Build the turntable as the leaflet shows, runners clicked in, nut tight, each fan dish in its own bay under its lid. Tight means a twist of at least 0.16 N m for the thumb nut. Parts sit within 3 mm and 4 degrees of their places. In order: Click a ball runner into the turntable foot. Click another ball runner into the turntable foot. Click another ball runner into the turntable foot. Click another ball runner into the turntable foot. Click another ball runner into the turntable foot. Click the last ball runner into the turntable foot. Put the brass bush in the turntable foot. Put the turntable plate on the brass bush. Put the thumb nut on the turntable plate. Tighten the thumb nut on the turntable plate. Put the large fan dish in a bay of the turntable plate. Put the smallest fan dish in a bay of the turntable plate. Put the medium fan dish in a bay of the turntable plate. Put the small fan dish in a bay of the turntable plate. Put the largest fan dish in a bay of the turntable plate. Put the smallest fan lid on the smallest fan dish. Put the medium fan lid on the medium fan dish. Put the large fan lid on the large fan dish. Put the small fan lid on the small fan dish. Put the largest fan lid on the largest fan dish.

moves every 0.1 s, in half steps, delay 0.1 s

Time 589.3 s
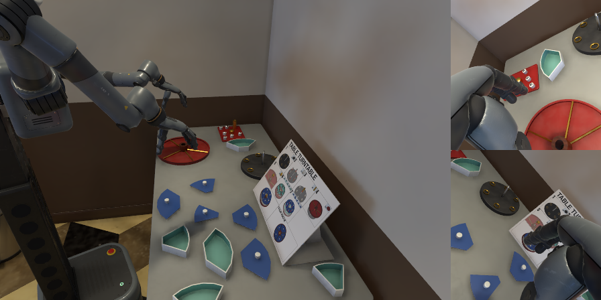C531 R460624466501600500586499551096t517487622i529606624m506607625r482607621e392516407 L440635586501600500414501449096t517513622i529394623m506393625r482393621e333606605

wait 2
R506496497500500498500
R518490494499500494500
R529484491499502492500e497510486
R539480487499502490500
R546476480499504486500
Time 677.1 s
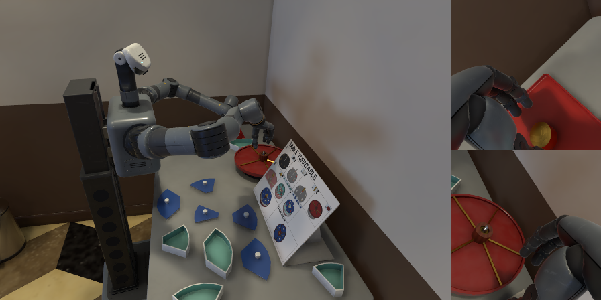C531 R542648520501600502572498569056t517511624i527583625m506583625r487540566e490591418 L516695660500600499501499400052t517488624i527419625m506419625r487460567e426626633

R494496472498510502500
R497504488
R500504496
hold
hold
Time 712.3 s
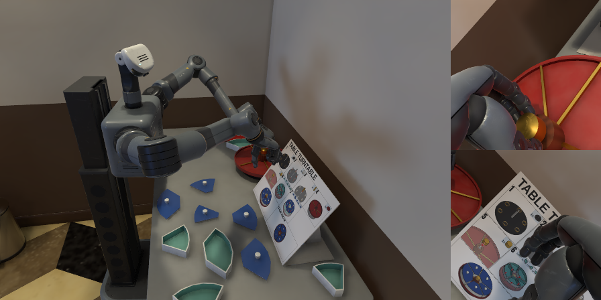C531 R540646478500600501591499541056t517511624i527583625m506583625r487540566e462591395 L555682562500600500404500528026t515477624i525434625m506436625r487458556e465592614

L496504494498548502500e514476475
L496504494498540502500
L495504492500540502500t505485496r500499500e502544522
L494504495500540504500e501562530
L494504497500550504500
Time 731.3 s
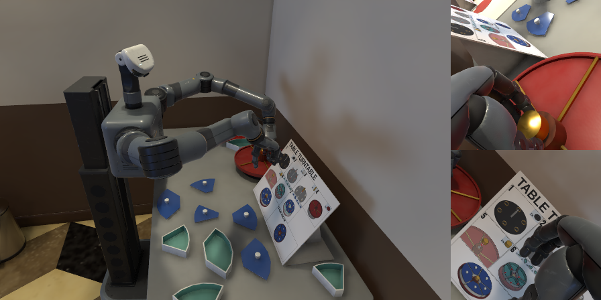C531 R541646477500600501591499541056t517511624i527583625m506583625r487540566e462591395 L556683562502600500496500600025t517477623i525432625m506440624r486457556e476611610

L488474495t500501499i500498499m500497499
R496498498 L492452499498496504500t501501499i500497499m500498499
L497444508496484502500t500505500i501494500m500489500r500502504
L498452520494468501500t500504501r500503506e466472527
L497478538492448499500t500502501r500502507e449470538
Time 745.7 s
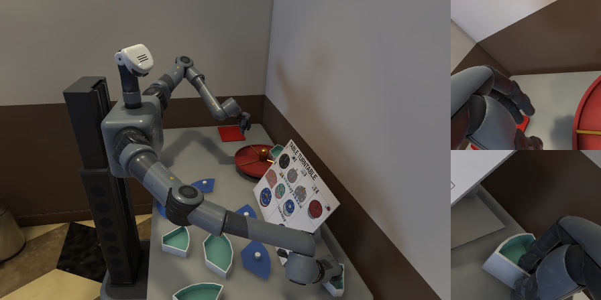C531 R583702393523597512585475546000t517537623i524552625m506553624r487540565e474631398 L531672597508599513447516417027t517475624i525431625m506432625r487460566e448595625

Ri498480490m500484491r500500497
Rt506534482r500500497
R500496500r500500497
R498474500500502498500
R496448498r500501497
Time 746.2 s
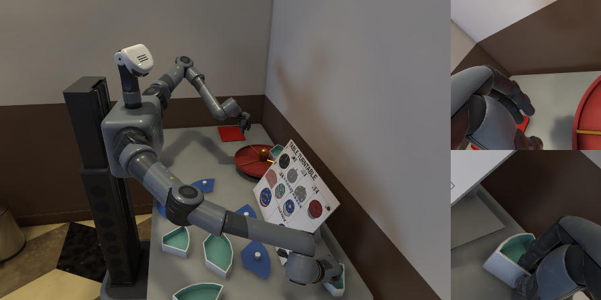C531 R583702393523597512585475545000t516539623i524553625m506553624r487540560e474631398 L531672597508599513447516417027t517475624i525431625m506432625r487460566e448595625

R490416499500504500500e471440470 L498498500
R484396499500508500500e463424467
R474390496500514500500r500501498e449420464
R468392497500516500500e437424469
R463392495502518500500e434428476
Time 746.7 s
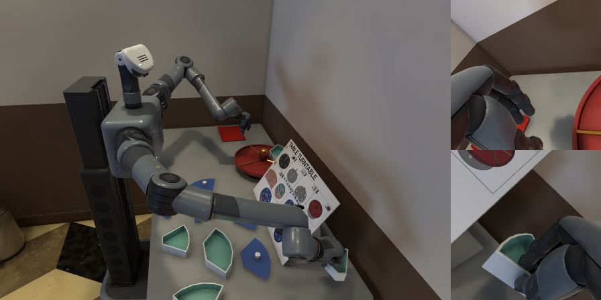C531 R579678392524597509589474538000t516539623i524553625m506553624r487542557e465615390 L531671597508599513447515417027t517475624i525431625m506432625r487460566e448596625

R459394495502520500500e434432482
R460394499500522500500e432448484
R460394507500524500500
R458398522500526500500
R455404536500530500500
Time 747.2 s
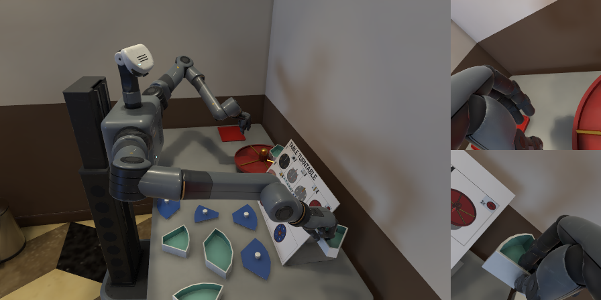C531 R568650392526597504594474520000t516539623i524553625m506553624r487542556e447599385 L531671597508599513447516417027t517475624i525431625m506432625r487460566e448595625

R457420558500534500500
R459434580500534500500 L498500502
R464456597500534500500
R469474607500532500500
R475492610500530500500
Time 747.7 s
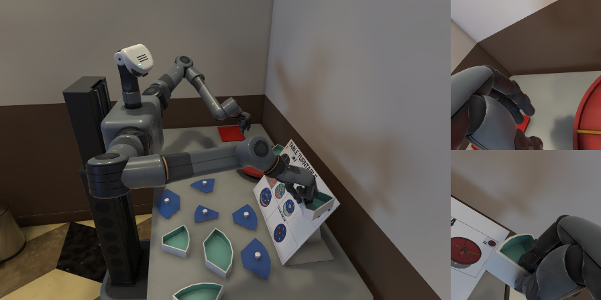C531 R557632411526596496596474490000t516539623i524553625m506553624r487542556e435596383 L531671597508599513447516417027t517475624i525431625m506432625r487460566e448595625

R477504612500528500500
R477510612500528500500e568494518 L502500498
R477512610500528500500e579490527
R477512608500526500500
R473518609500524502500
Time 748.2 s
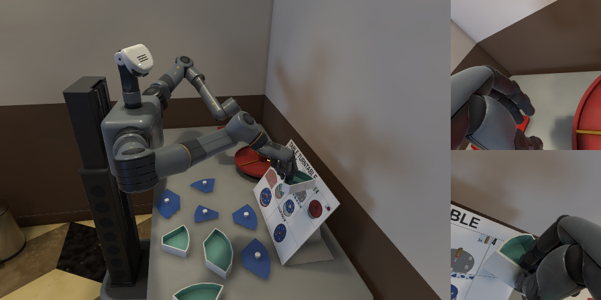C531 R551634441525596490590473466000t516539623i524553625m506553624r487542556e450595387 L531671597508599514447516417027t517475624i525431625m506432625r487460566e448595625

R469524607500520502500
R465530603500518500500
R460538600500514500500e580500563
R458544596500510500500e572500566
R453550590500506500500
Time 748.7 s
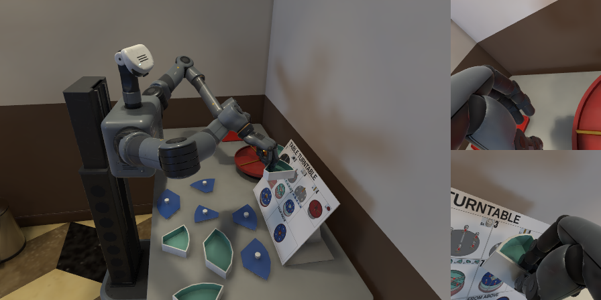C531 R542642468522597486583474451000t516539623i524553625m506553624r487542556e473595401 L531671597508599514447516417027t517475624i525431625m506432625r487460566e448595625

R451556582500504502500
R448560575500500502500t507533482i498479489m500484490r500501500
R446566571500496502500e544512565
R443568567500494500500e536496571
R443568565500492500500e531486578
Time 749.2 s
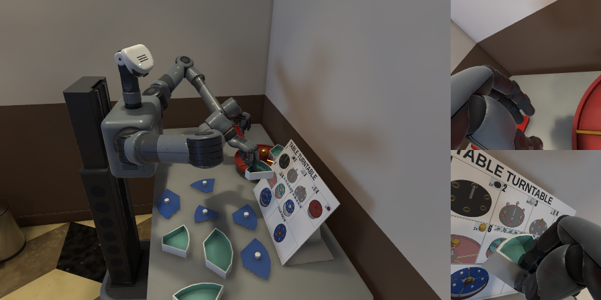C531 R528659490521597486583474450000t517539622i524553625m506553624r486543556e488599419 L532671597508599514447516417027t517475624i525431625m506432625r487460566e448595625

R443572563500492502500e531504580
R443572561500492502500e531528578
R443572561500492502500e529544578 L500500500
R443570561502492500500e523548580
R449574557502494500500e517550579
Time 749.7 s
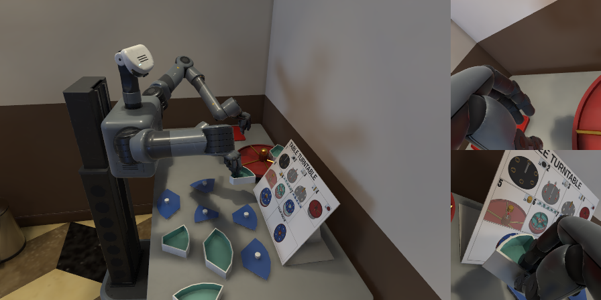C531 R513678507522597487586475457000t517539622i524553625m506553624r486543556e497603440 L531671597508599514447516417027t517475624i525431625m506432625r487460566e448596625

R456576548500494500500
R470568531
R485554515
R494530504502498502500
hold
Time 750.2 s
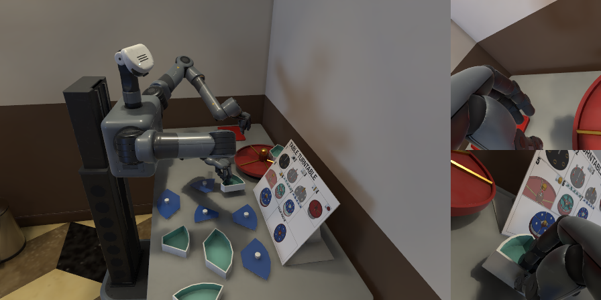C531 R505696516522597488588475460000t517539622i524553625m506553624r486543556e499616456 L531671597508599513447516417027t517475624i525431625m506432625r487460566e448595625

hold
hold
hold
hold
R498506500497502494500
R498514500497504492500
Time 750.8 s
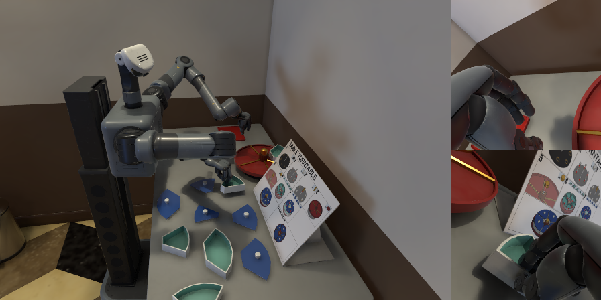C531 R505696516522597489588475460000t517539622i524553625m506553624r486543556e499616456 L531671597508599513447516417027t517475624i525431625m506432625r487460566e448595625

R498522500497504494500
R500526500498502496500
R500524500
R498518500
R498510500
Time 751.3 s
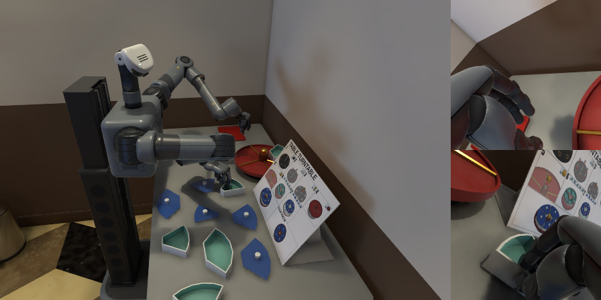C531 R505702516526596486586471459000t517539622i524553625m506553624r486543556e499621460 L531671597508599513447516417027t517475624i525431625m506432625r487460566e448595625

hold
hold
R500502500t505525489i499483492m500488493
R500500500t501509497i500494498m500496498
Rt500499500i500501500m500501500
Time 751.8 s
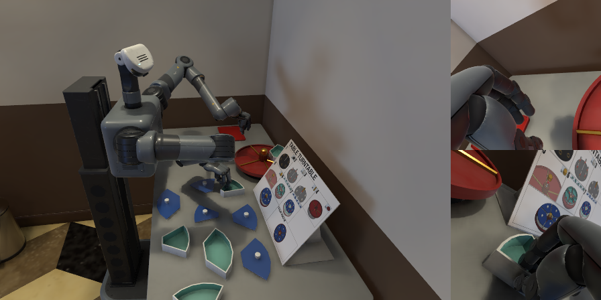C531 R505703516526596486586471458000t517539622i524553625m506553624r486543556e499622460 L531671597508599513447516417027t517475624i525431625m506432625r487460566e448595625

Rt500499500i500501500m500501500
R500500500t500498500i500501500m500501500e500494502
R500494500t500498500i500502500m500502500e500492502
R500476500t500495500i501507500m500506500r500499502e502482496 Le500502500
R502456496t500489500i501515499m500512499r500499505
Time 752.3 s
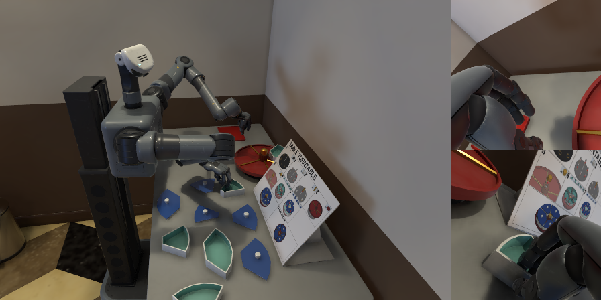C531 R505702516526596486586471459004t517536623i524557625m506557625r486543556e499621460 L531671597508599513447516417027t517475624i525431625m506432625r487460566e448595625

R512450475500502502500i501512499m500511500r500497506
R524452452502504502500i501506499r500498506 L500498498
R536462429502504502500t500498501i500501500r500499505 L497488486498500500500e500488496
R543468414502506504500r500500504 L495482470496502502500
R546470408502506504500e477452400 L489492445494504504500
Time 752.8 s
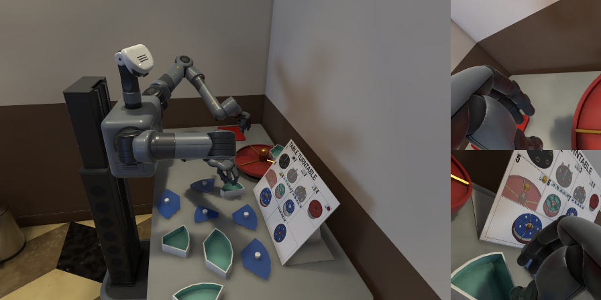C531 R511690505524596487586473456027t516525623i525569624m506568624r487540565e499612447 L531670596508599512447515416027t517475624i525431625m506432625r487460566e448595625

R546470408502506504500e468452402 L486512425492504505500
R545470410500506504500e460460407 L485522413493504507500
R545470410502508504500e452466406 L482526405491506507500
R546470408502508504500e444470410 L482524401491506507500
R546470408502506504500e439474417 L482524403491506507500
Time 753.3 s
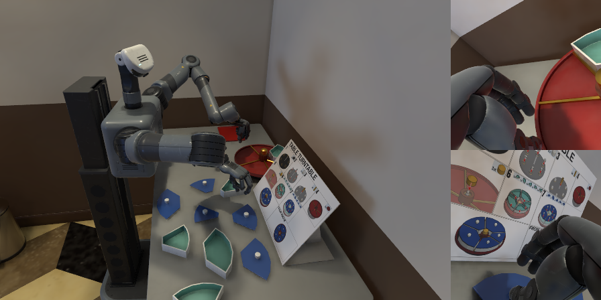C531 R523682480519597488584477450026t516526624i525569625m506568624r487540566e489600420 L527674573503600505443506418027t517475624i525431625m506432625r487460566e458593619

R545470410502506504500e435480423 L482526405489506507500
R545470412502506502500e436484433 L482526405489506509500
R547470410502506502500e435488441 L482526405491506509500
R547470410502506504500e435490447 L482526403491506507500
R543474414502506504500e444494461 L482526403489506507500
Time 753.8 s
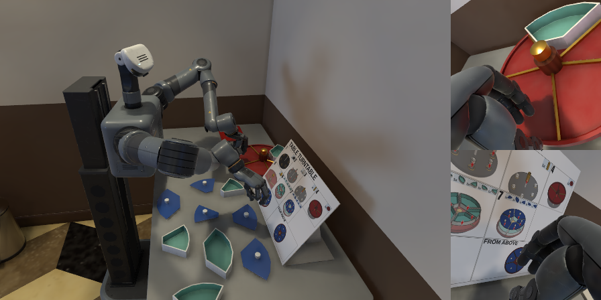C531 R535674456516598490582481445026t516526624i525569625m506568624r487540567e472595400 L522681547496600496438495421027t517475624i525431625m506432625r487460566e473594607

R538476425502506502500 L484524405489506507500
R527490445 L485532413491504507500
R517506466500502500500 L486540425493504507500
R509510485500502500500 L490542449494504504500
L494538474496502502500
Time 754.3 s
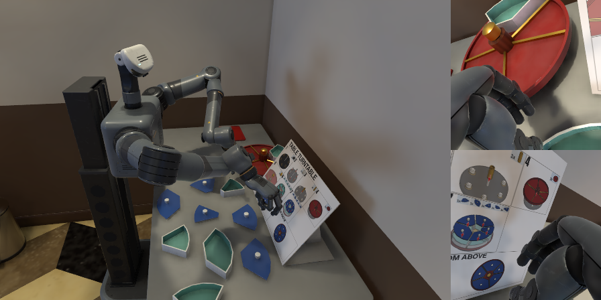C531 R542672440513599491580484442026t516526624i525569625m506568624r487540567e462595393 L517690524489599489436485425027t517475624i525431625m506432625r487460566e486600592

L497522492
hold
R498498500
hold
L500502500t500496500i500503500m500503500
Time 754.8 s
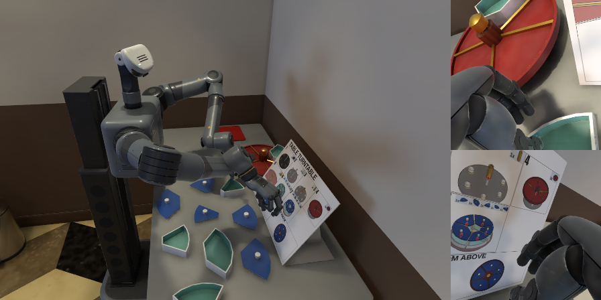C531 R542672440514599491580484442026t516526624i525569625m506568624r487540567e462595393 L516694522489599488435483425027t517475624i525431625m506432625r487460566e488603589

R500500500 L500512502t500494500i500505500m500505500
L500522502i500505500m500505500
L500530502t500495500i500505500m500506500e505512492
L500534502502500498500t500495500i500505500m500506500e507512489
L498528500t500495500i500505500m500506500
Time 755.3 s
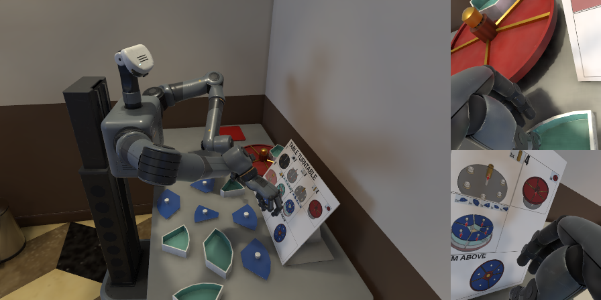C531 R542672440514599491580484442026t516526624i525569625m506568624r487540567e462595393 L517699522489599488435484425014t517468624i525438625m506439625r487460566e488605588

L498518500t500495500i499505500m500506500
L500508500t500495500i499506500m500506500
Lt500494500i499506500m500506500
Lt500498499m500501499
Lt502485494i500506497m500507496r500500499
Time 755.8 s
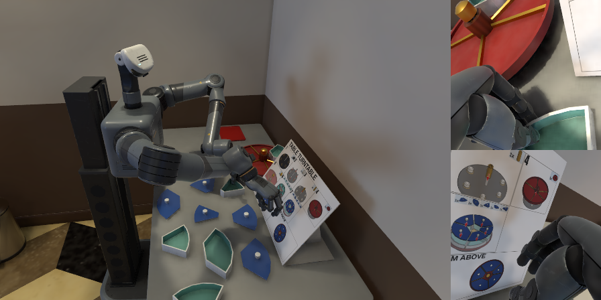C531 R542672440514599491580484442026t516526624i525569625m506568624r487540567e462595393 L517702522490599489435485425002t516464625i524445625m506446626r487460566e489607587

Lt504471487i499512494m500514492r500500497
Lt506462480i499517491m500518489
Lt506464480r500500497
Li499518491m500518489r500500497
hold
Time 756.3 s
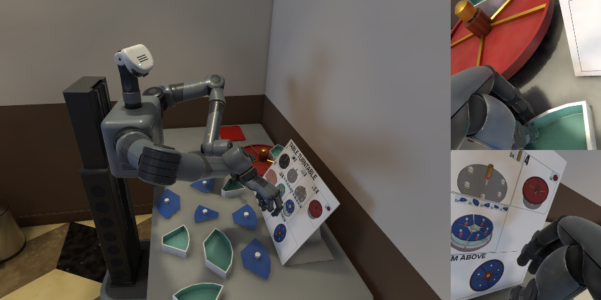C531 R542672440514599491580484442026t516526624i525569625m506568624r487540567e462595393 L517703522490599489435485425000t517461623i524446624m506447624r487460563e489607587

L500496502t506465481r500500497
L500476502498502500500
L502452502498506500500r500499497
L511434507500518500500
L519426514500532500500
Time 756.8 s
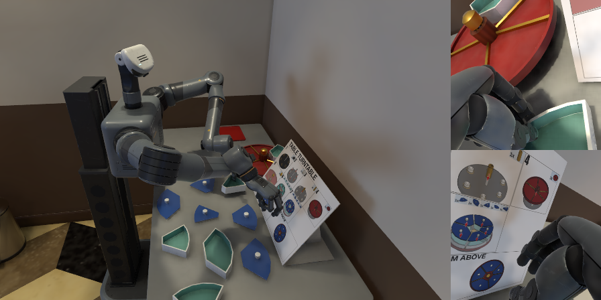C531 R543672440514599491580484442026t516526624i525569625m506568624r487540567e462595393 L517696522489599489433484428000t517460623i524446624m506447624r487459558e488605589

L528438522498546500500r500499499e462456547
L534456525498556500500
L538474525498560502500
L542482525498560502500
L550486524498560500500
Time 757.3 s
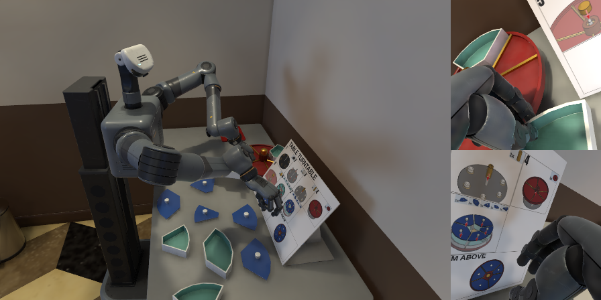C531 R542672440514599491580484442026t516526624i525569625m506568624r487540567e462595393 L526684529485599495407484467000t517460623i524446624m506447624r487458557e479596601

L560486521498560500500e476496528
L574486520498562500500e487494513
L582486515496560500500e500496498
L591488512498560500500
L599488510498558500500
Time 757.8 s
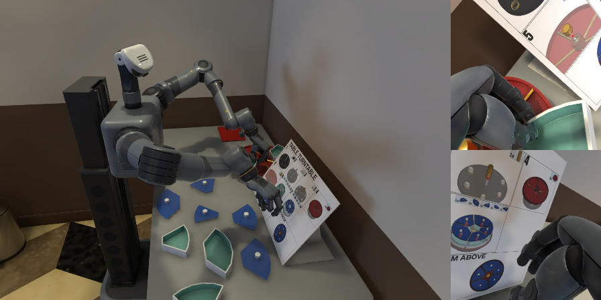C531 R542672440514599491580484442026t516526624i525569625m506568624r487540567e462595393 L544680534483599503404483522000t517460623i524446624m506447624r487458557e475595606

L603488507498556502500
L603486507498554500500
L595488506500550500500
L587490505500548500500
L562502503498536500500
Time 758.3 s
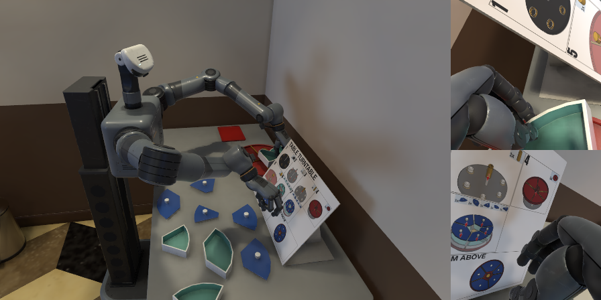C531 R543672440514599491580484442026t516526624i525569625m506568624r487540567e462595393 L571677536485598510426482564000t517460623i524446624m506447624r487458557e485603595

L538510503500522498500
L518508502
R498498502 L504502504
hold
hold
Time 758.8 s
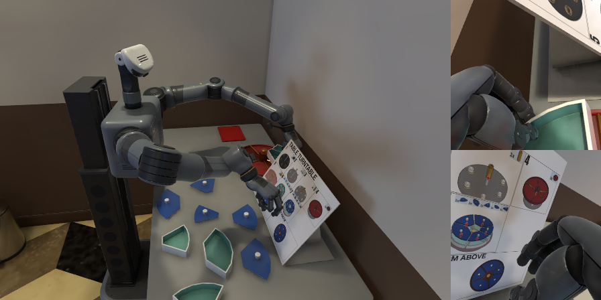C531 R542672440514599491580484442026t516526624i525569625m506568624r487540567e462595393 L578679536488599512435483574000t517460623i524446624m506447624r487458557e490611587

R500500498 L500498498
hold
L498500500498502498500
L498504500494504495500
L498514502494506495500
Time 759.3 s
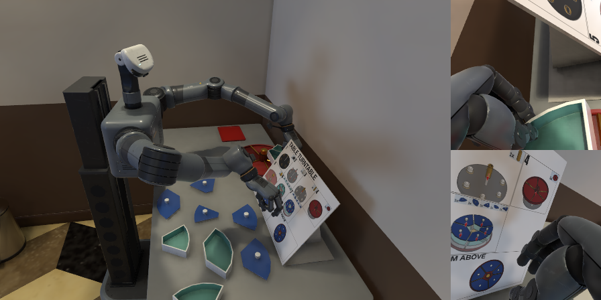C531 R543672440514599491580484442026t516526624i525569625m506568624r487540567e462595393 L578679536489599511436485575000t517460623i524446624m506447624r487458557e490611587

L498524502494504495500e495506510
L498532500e500512504
L498534498e500516500
L498534498e502516496
L500528502
